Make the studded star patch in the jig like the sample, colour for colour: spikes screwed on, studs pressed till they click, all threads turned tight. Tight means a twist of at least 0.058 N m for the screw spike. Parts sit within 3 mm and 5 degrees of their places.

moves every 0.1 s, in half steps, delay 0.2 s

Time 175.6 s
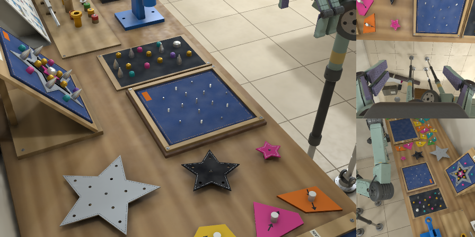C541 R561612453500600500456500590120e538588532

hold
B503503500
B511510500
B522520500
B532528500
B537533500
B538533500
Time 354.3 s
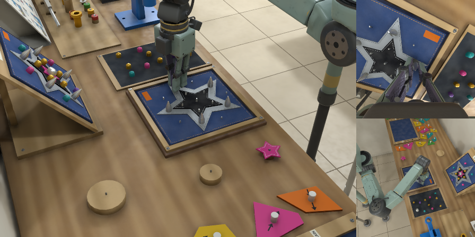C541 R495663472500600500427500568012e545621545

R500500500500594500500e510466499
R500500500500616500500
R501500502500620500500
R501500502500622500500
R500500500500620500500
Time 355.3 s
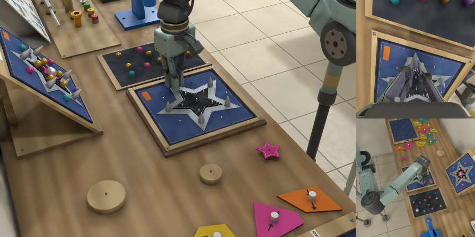C541 R495663472500600500583500556012e550605544

R500500500500622500500e500498500
R500500500500620500500e498504501
R500500500500620500500
R500500500500620500500e500500500
R500500500500620500500e499498498
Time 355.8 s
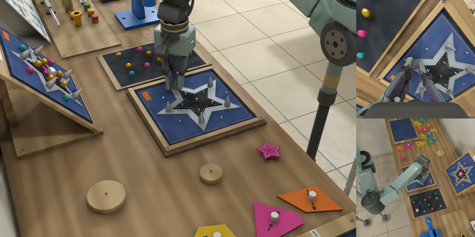C541 R495663472500600500587500450012e550605544

R499500498500622500500e496508501
R500500500500620500500e499498498
R498500501500620500500e498504501
R498500501500622500500e502496499
R500500500500622500500e498506501
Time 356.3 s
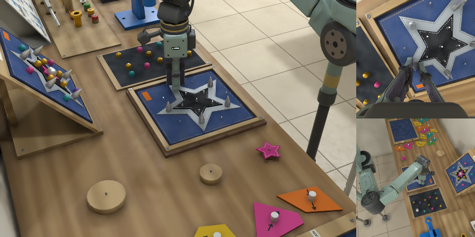C541 R495663472500600500494500400012e550604543

R500500500500622500500e500500500
R500500500500620500500e498504501
R500500500500618500500e501492497
R500500500500620500500
R500500500500614500500
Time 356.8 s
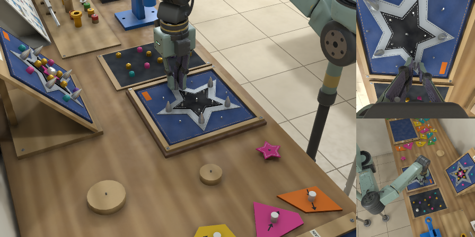C541 R495663472500600500408500462012e549605544

R500500500500570500500
R500500500500526500500
hold
hold
R500500500500500500510
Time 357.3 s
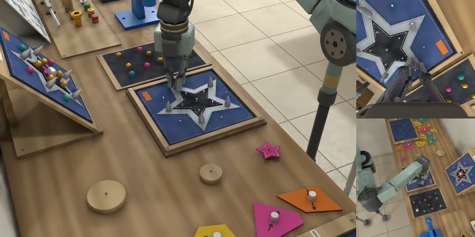C541 R495663472500600500403500526012e552598542

R500500500500500500507
hold
hold
R500500500500492500500
R500498500500450500500e492526507
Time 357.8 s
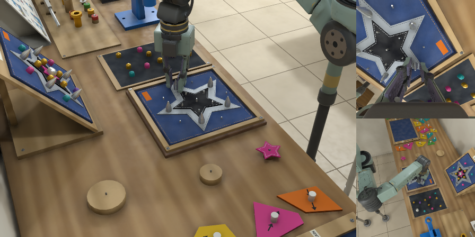C541 R495663472500600500403500526019e552598542

R500498500500406500500
R499500498500384500500
R499500498500378500500
R500500500500378500500
R500500500500380500500
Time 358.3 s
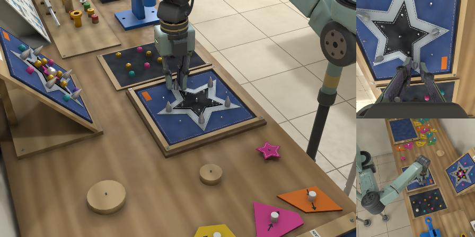C541 R495663472500600500409500459019e549605544

R502502499500382500500
R500502500500378500500e484544501
R500500500500378500500e494516500
R500500500501380502500e500500500
R503498501501378502500
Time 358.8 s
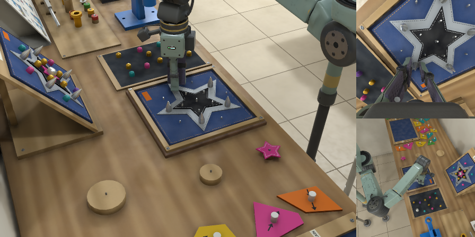C541 R495663472500600500496500400019e546616545

R501500502500380500500e499498498
R500502500500378500500
R500500500500380500500e504486499
R500500500500380500500
R501498502500380500500e500500500
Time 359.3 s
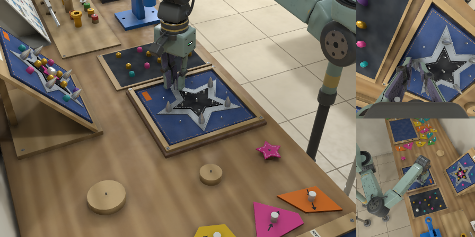C541 R495663472500600500588500453019e546617545

R500500500500378500500e503496501
R500500500501378502500
R500500500500380500500e500500500
R500500500500378500500e499498498
R499500503500380500500e497504499
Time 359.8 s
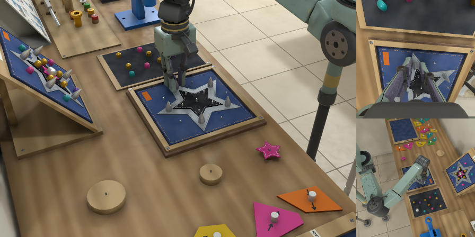C541 R495663472500600500581500559019e546617545

R500500500500380500500e499496498
R500500500500380500500
R500500500501380502500e494520500
R498502501500378500500
R500500500500390500489
